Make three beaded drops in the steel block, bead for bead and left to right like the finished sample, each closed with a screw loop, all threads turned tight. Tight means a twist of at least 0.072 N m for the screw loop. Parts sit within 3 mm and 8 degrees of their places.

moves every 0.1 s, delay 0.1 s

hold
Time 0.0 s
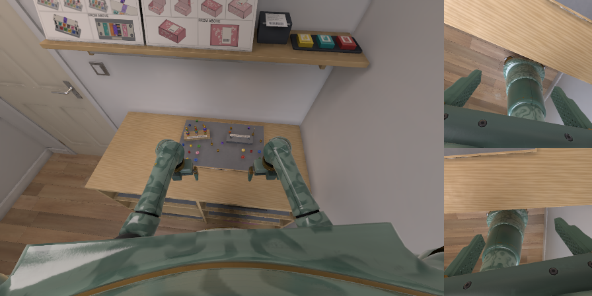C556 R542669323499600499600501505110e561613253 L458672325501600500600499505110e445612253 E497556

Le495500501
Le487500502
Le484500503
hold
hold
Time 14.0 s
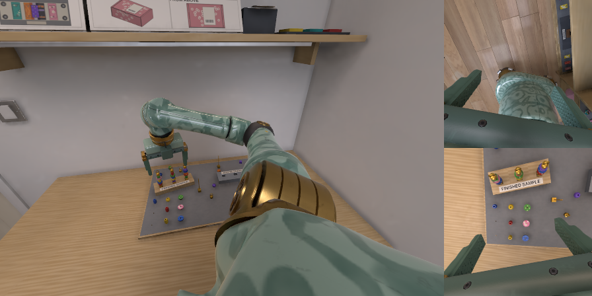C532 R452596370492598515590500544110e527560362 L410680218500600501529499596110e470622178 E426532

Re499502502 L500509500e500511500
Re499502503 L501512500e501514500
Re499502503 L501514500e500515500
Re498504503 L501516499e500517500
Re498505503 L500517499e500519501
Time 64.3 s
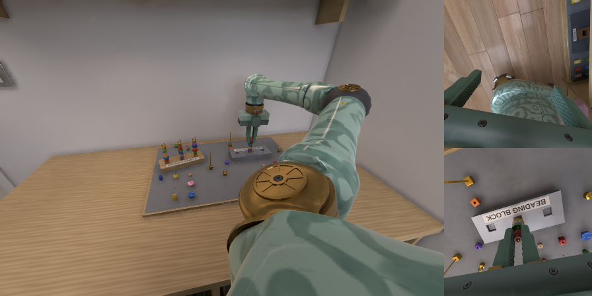C532 R530590406500600500599500512012e569531344 L423679214500600501529499596110e484623173 E426532

hold
hold
R500499499500501500514
hold
hold
hold
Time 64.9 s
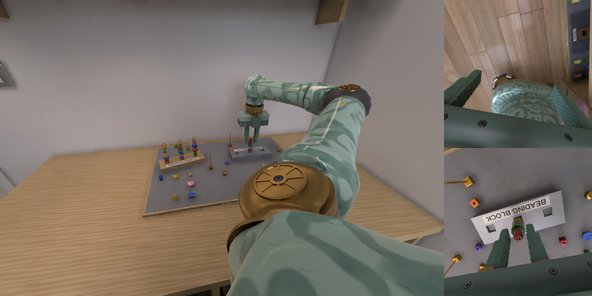C532 R530590406500600500599500512026e569531344 L423679214500600501529499596110e484623173 E426532

R502492500500497500500e500502501
R505478501500493500500e500499500
R511474502500482500500e502498498
R519482504500467500500e504506498
R525492506500457500504e506514498
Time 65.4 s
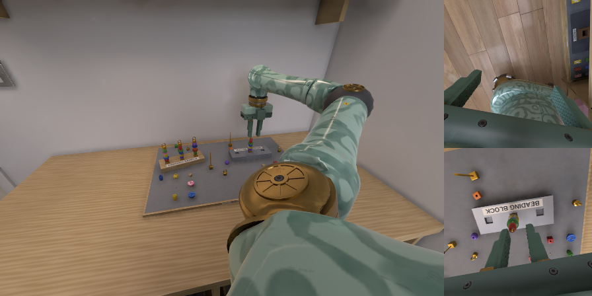C532 R535581407500600500592500540026e570532344 L424679214500600501529499596110e484623174 E426532

R527498506500454500500e506516498
R527499506500453499500e504517499
R528500505500453499500e502517501
R527500506500454499500e501517500
R527500506501454500500e500517501
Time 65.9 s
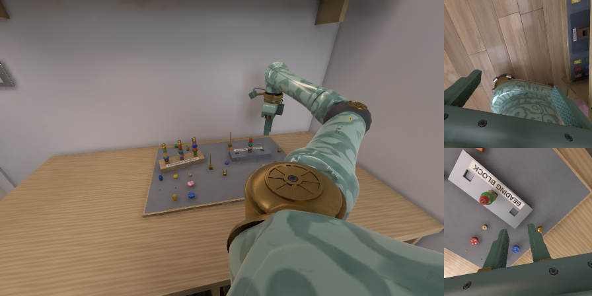C532 R551581411500600500518500598030e572542343 L423679214500600501529499596110e484623173 E426532

R527503506501454500500e498518503
R527507506500454499500e496518503
R524517505500457499500e496522502
R521530504501464499500e498528499
R515536503501475499500e498528498
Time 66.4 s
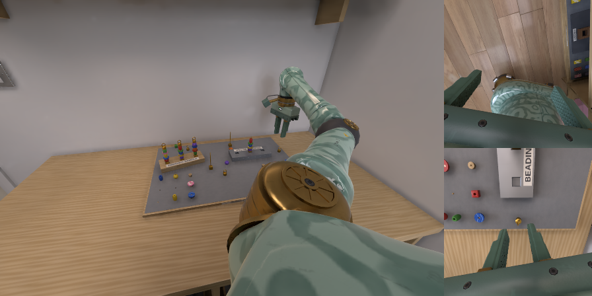C532 R564589413500600500448500586030e570554344 L423679214500600501529499596110e484623173 E426532

R506534501500489500500e498522497 Le501503501
R500523500e498515498
R500509500e500505498
hold
hold
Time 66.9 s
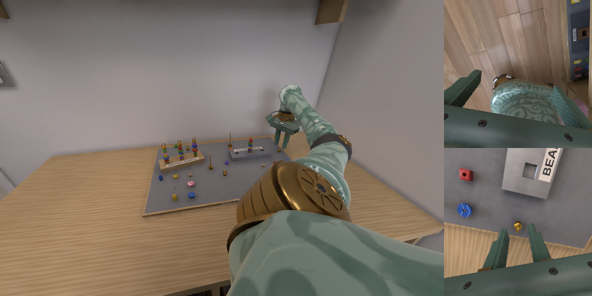C532 R565599414500600500440500580030e570560343 L423679214500600501529499596110e484623174 E426532

R500500500
R500505500
R499515500
R499519500
R500515500
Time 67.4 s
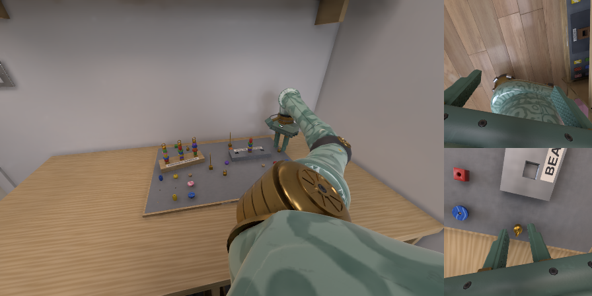C532 R565604414500600500440500580030e570562343 L423679214500600500529499596110e484623173 E426532

R500508499
R500503499
R500502500500500500500
hold
R500502500500500500470
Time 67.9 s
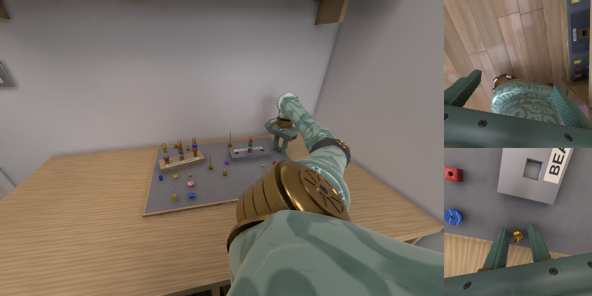C532 R565606414500600500440500580030e570563343 L423679214500600501529499596110e484623174 E426532

hold
hold
hold
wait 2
R500488500
R500473499500498500500e501491501
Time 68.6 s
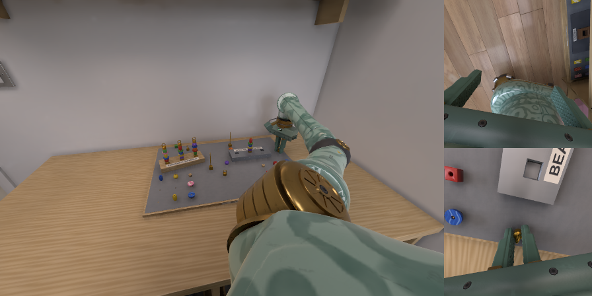C532 R565603414500600500440500580013e570562342 L423679214500600500529500596110e484623173 E426532

R497460498500493500500
R492456498500486500500
R485459497500475500500e502472503
R479465495500464500500e503473501
R476476494500459500500e501480502
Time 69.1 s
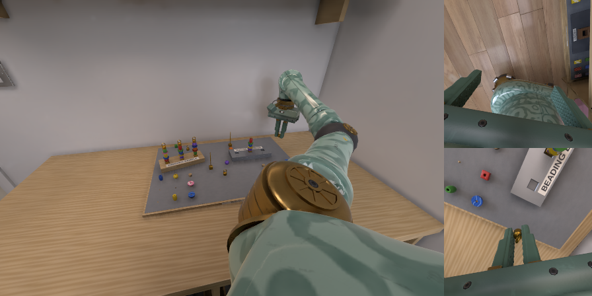C532 R557582412500600500411500545013e571550344 L424679214500600501529499596110e484623174 E426532

R475486494500458500500e500488501
R475493494500458500500e499494501
R475496494500458500500e498496502
R476498494499458500500e497497502
R476499494499458500500e496499503
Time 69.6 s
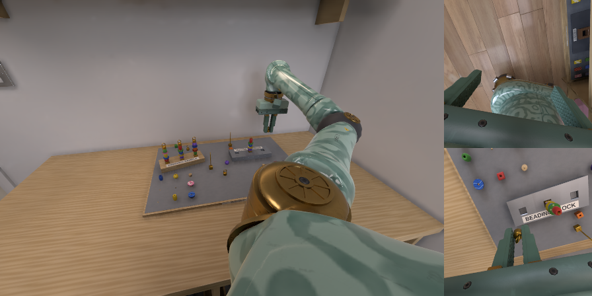C532 R545579409501600500404501474013e570546345 L424679214500600501529499596110e484623174 E426532

R476500494500458501500e496500504
R476500494500459501500e496501503
R476500494500459500500
R478500495500462500500
R487499497500477500500
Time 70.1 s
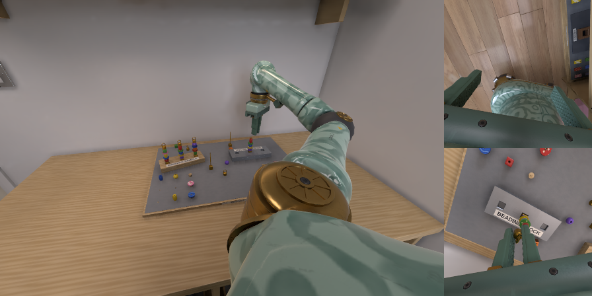C532 R531579406500600500451500413013e567548347 L424679214500600500529499596110e484623173 E426532

hold
hold
hold
R499506500
R499512500
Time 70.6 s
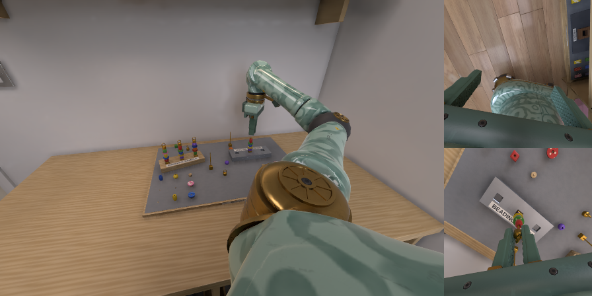C532 R530580406500600500456500410013e567548348 L424679214500600501529499596110e484623174 E426532

R500511499
R501507499
R501504499
R501503500
R500502500
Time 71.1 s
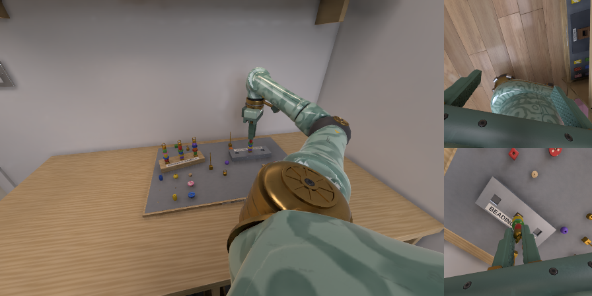C532 R530584406500600500456500410013e567550347 L423679214500600501529499596110e484623174 E426532

hold
hold
R500502500500522500500e501496500
R500502500500545500500
R500501499500553501500e503489499
R500501499500554501500
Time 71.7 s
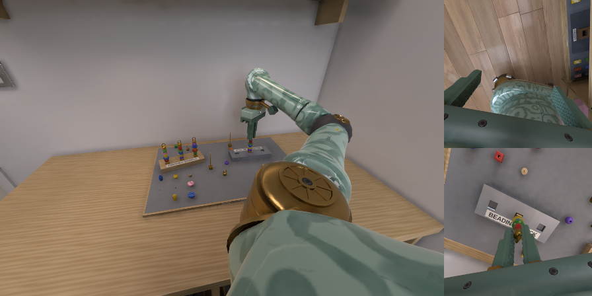C532 R530585406500600500416500445013e568547347 L423679214500600501529499596110e484623174 E426532

R500501500500554500500
R500501500499554500500e500486500
R500501500499554500500
R499501500500554500500
R499501500500554500500e501485497
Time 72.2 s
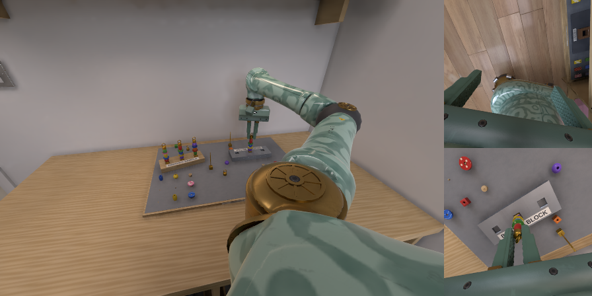C532 R530584406500600500406500533013e569538345 L423679214500600501529499596110e484623174 E426532

R500501500500554500500
R500501500500554501500e500486498
R500501500500554501500
R499501500499554500500
R499501500499553500500e496485499
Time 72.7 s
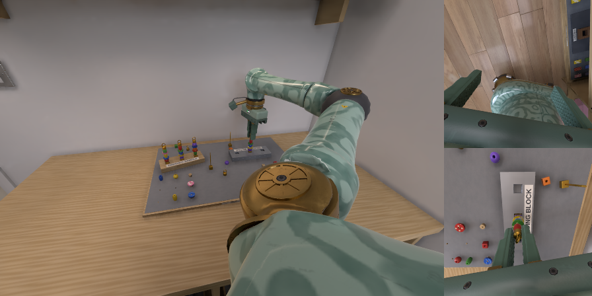C532 R530585406500600500490500599013e568530344 L423679214500600501529499596110e484623174 E426532

R500501500500553500500
R500500500500554500500
R500500500500554500500e495484499
R500500500500554501500
R500500500500553501500
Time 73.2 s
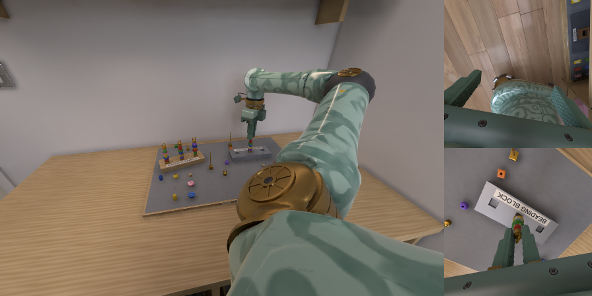C532 R530585406500600500579500561013e566521343 L423679214500600501529499596110e484623173 E426532

R500500500499553500500
R500500499499553500500
R500500499500553500500e491484498
R500500499500553500500
R500500500500553501500
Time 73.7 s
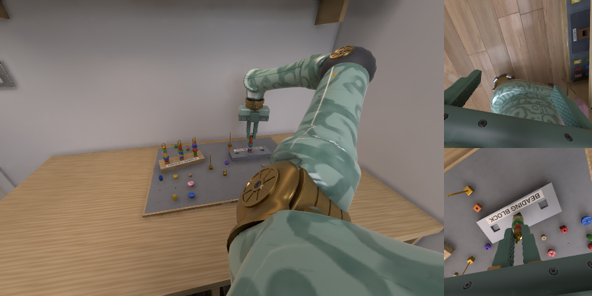C532 R530585406501600500596500474013e560511343 L423679214500600501529499596110e484623174 E426532

R500500500500553501500e492490499
R500500499500553500500e498498499
R500500499500553500500e500500499
R500500499500549500512e498497500
R500500499500530500500
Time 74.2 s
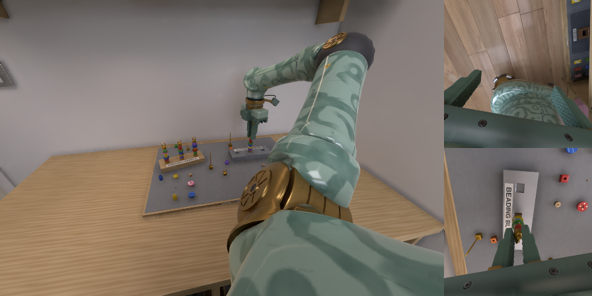C532 R530585406500600500520500402021e557507342 L424679214500600501529499596110e484623174 E426532

R500500500500510500500
hold
hold
hold
hold
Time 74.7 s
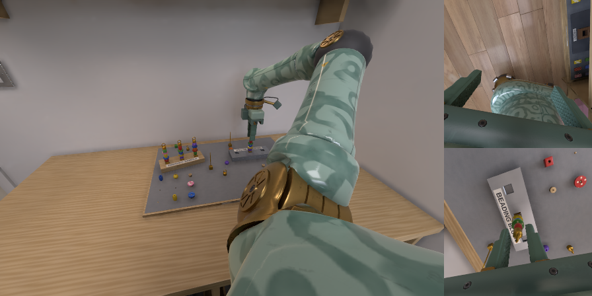C532 R530585406500600500512500401025e557507343 L423679214500600501529499596110e484623173 E426532

R501499499500477501500
R501499499500455500500
R501499500500448500500
R500499500500447500500
R500499500500447500500
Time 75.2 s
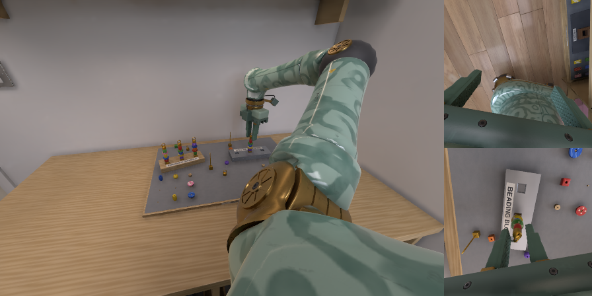C532 R530585406500600500576500435025e562513343 L423679214500600501529499596110e484623173 E426532

R501499500500448500500e511521502
R501499500500448500500
R500500500500447500500
R501499500500447499500
R500499499500448500500e506518501
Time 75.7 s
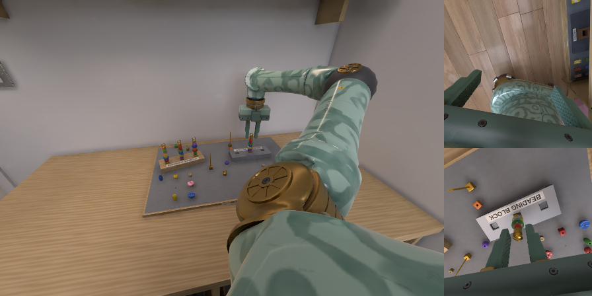C532 R530584406500600500595500530025e567523344 L423679214500600501529499596110e484623173 E426532

R500499500500448500500
R501499500501447500500
R501499500501448500500e503517502
R500499499500447499500
R500499500500447499500
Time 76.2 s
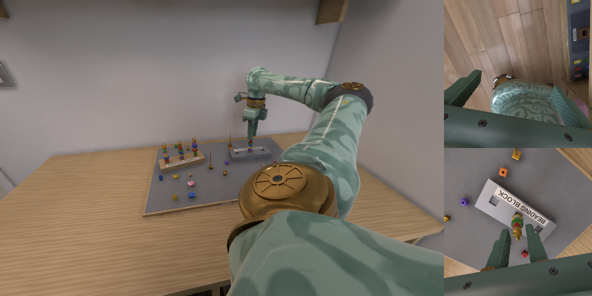C532 R530583406500600500525500597025e569533344 L424679214500600501529499596110e484623174 E426532

R500499500500447500500e501517502
R501499499500448500500
R500499500500448500500
R500499500500447499500e497516504
R500499500500448500500
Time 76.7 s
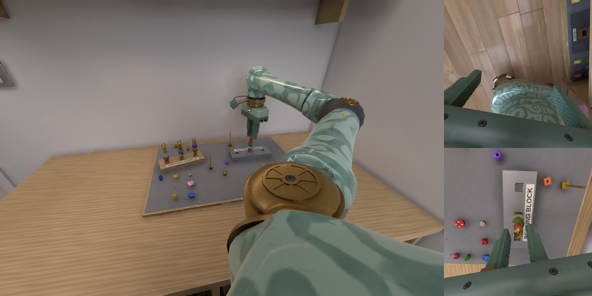C532 R530583406500600500431500572025e569541346 L424679214500600501529499596110e484623174 E426532

R500500500500448500500
R500500499501447500500e498514502
R500500499501447500500
R501499500500447500500e496515502
R501499500500448499500
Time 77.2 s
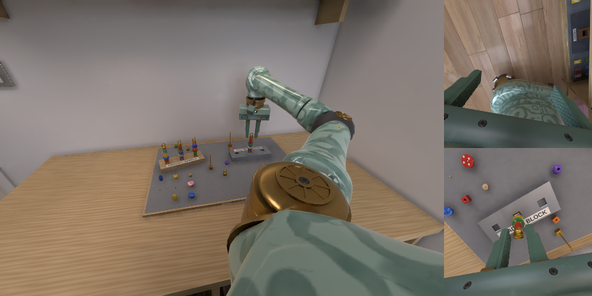C532 R530583406500600500402500479025e567549347 L423679214500600501529499596110e484623174 E426532

R500500500500452500500e498506501
R500500499500470500500
R500499499500490500500
R500500500
hold
